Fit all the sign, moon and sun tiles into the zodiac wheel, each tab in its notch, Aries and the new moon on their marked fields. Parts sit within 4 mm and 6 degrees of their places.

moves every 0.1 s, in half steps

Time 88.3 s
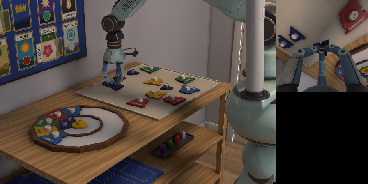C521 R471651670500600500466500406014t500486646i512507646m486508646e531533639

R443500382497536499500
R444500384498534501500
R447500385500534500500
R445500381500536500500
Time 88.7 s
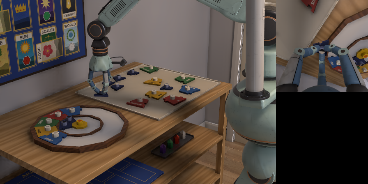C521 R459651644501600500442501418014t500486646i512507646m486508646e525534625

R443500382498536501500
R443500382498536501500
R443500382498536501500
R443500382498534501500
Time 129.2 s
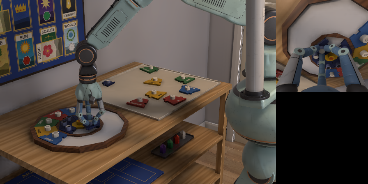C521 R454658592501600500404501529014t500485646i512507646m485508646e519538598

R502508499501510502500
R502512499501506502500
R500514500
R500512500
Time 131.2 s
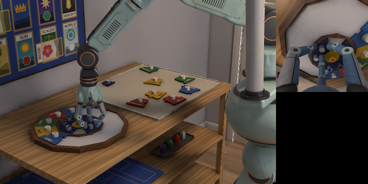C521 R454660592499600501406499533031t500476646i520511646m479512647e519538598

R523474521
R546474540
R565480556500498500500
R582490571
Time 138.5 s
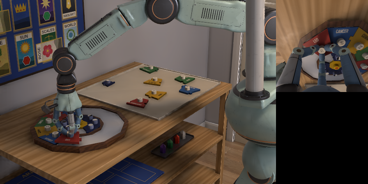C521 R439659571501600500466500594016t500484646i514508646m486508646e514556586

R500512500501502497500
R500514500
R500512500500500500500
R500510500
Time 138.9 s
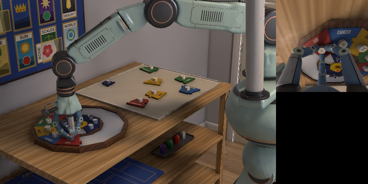C521 R439661571502600500467500594016t500484646i514508646m486508646e513559586

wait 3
Rt500506497i493495496m507495496
Rt500501500i499500500m501500500
Rt500498500i502501500m498501500
Rt500496500i503502500m497502500
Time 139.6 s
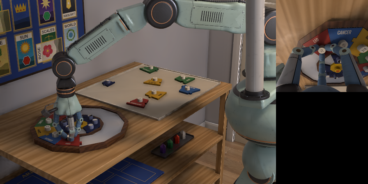C521 R439662571502600500467500594020t500481646i516509646m484509646e513559586

Rt500496500i504502500m496502500
Rm496502500
Rt500498500i503502500
Rt500498500i502501500m498501500
R500498500
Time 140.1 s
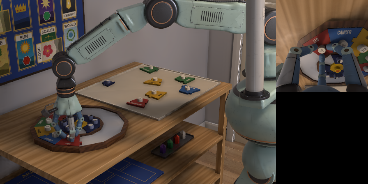C521 R439662571502600500467500594029t500477646i520511646m480511646e513559586

R500492500
R504484507
R513476518
R529472539
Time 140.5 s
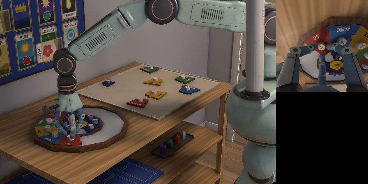C521 R440659573502600500467500594030t500477646i520511646m480512646e514555587

R550476565
R567482588
R573490598
R578496602
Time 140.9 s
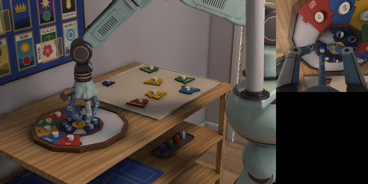C521 R453655591501600500467500594030t500477646i520511646m480512646e519537598

R579500604
R580500606
R578500602
R578500602
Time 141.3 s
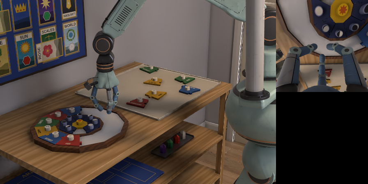C521 R470655614501600500467501594030t500477646i520511646m480512646e526526611

R578500602
R578500602
R576500603
R576500603500500500500
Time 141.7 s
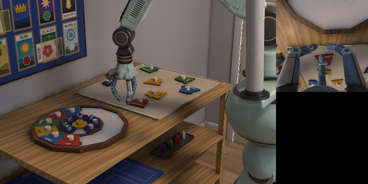C521 R487655636501600500467501594030t500477646i520511646m480512646e533519624

R579500604
R579500604
R579500604
R578500602
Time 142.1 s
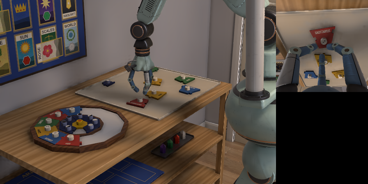C521 R504654659501600499467501594030t500477646i520511646m480512646e542517638

R579500604
R579500604
R579500604
R578502602
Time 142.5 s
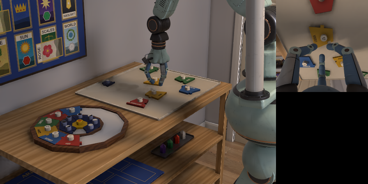C521 R521654682500600499467501594030t500477646i520511646m480512646e552517651

R575500602
R576500603
R579500604
R576504599
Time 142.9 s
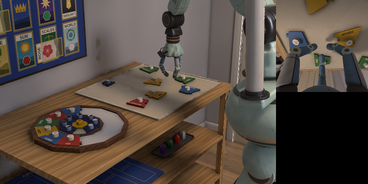C521 R538655705500600499467501594030t500477646i520511646m480512646e563520663

R568508590
R552514569
R531516542
R515516521
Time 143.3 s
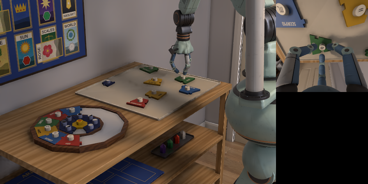C521 R549657720500600499467501594030t500477646i520511646m480512646e570526671

R504512507
R500506500
hold
hold
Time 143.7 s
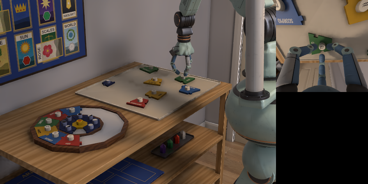C521 R550659721501600499467501594030t500477646i520511646m480512646e570527672

hold
R500518500
R500532500501500502500
R498524501
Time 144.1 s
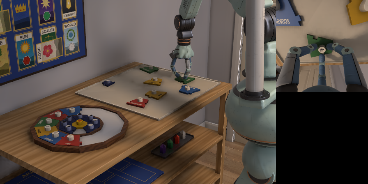C521 R550663721500600500467500594030t500477646i520511646m480512646e569529673

hold
R500500500
hold
Rt500505500i496498500m505497500
Rt500502500i499500500m501499500
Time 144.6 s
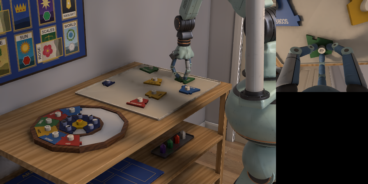C521 R550663721500600500467500594026t500479646i519511646m482510647e569530674

Rt500505498i494497497m507496497
Rt500504500i497498500m504498500
Rt500503501i498499501
Rt500497501i502501502m497502501
Rt500502498i496498497m504497497
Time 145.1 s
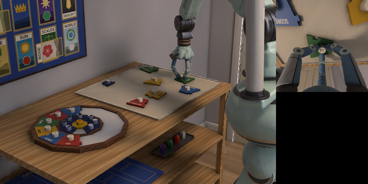C521 R550663721500600500467500594021t500481647i516510646m485509647e569530674

Rt500510496i488493494m513493494
Rt500514494i484491491m517490491
Rt500512495i486492493
R500498500
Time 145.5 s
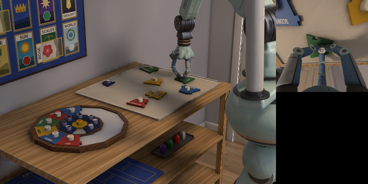C521 R550663721500600500467500594016t500483646i514508645m487508645e569530674

R500490500
R498480497
R493468488500502500500
R484460475
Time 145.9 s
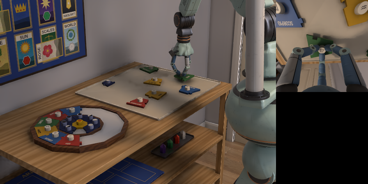C521 R549658719500600500468500595016t500483646i514508645m487508645e569527672

R466458448500504500500
R450464423499508498500
R439476406499510498500
R433490400498510501500
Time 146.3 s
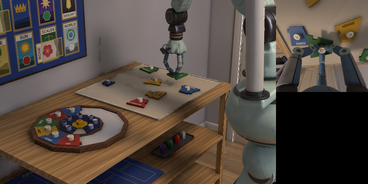C521 R538651702501600500474500596016t500483646i514508645m487508645e564517661

R431498397498510501500
R431500397498510501500
R432500399498510501500
R432500399498510501500
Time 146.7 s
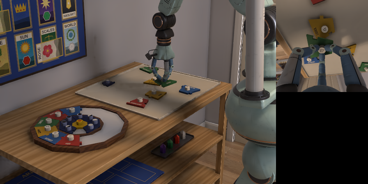C521 R523651680501600500481500598016t500483646i514508645m487508645e555513650

R432500399500510500500
R431500397500510500500
R434500398498510501500
R431500397498510501500
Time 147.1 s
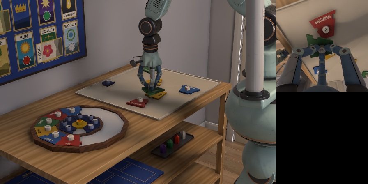C521 R508651657501600500489500599016t500483646i514508645m487508645e546512637

R431500397498510501500
R432500399498510501500
R433500400498510501500
R432500399498510501500
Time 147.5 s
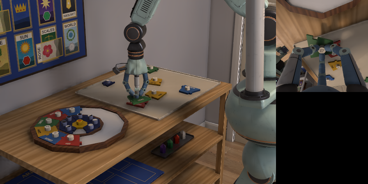C521 R494651635501600500496500600016t500483646i514508645m487508645e538514625

R433500396498510501500
R433500396498510501500
R432500399498510501500
R432500399498510501500
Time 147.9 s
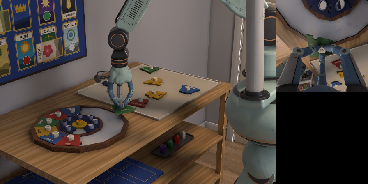C521 R479651612501600500504500600016t500483646i514508645m487508645e531518612

R432500399498510501500
R434498398498508501500
R434500398498508501500
R433502400500510500500
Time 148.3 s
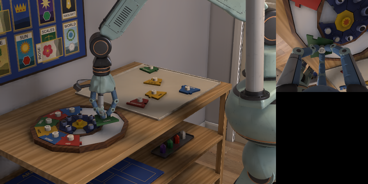C521 R464651589501600500511500599016t500483646i514508645m487508645e525525599

R436510405500510500500
R446518418498508501500
R464522447
R478524469499502503500
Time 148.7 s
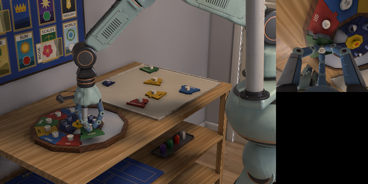C521 R454655574501600500516500599016t500483646i514508645m487508645e520537589

R491520489499502503500
R498514497
hold
hold
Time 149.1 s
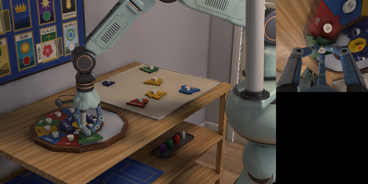C521 R453658573501600500516500599016t500483646i514508645m487508645e519540588

R501500502
hold
hold
hold
R503504501499500498500
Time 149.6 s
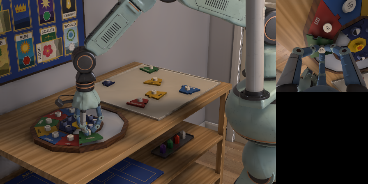C521 R454658573501600500516500599016t500483646i514508645m487508645e519539588

R503508501498502497500
R501512502
R498514501
R500512500
